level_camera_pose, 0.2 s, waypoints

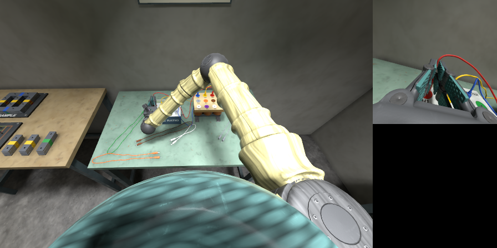R -227 652 699, -2 0 100, 100 0 2, 6. Base. Head -16 53. Camera 809, 0 80 60, 100 0 0
R443663425498500600600500502006 B500500500 E500500

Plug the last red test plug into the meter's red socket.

R443663425498500600600500502000
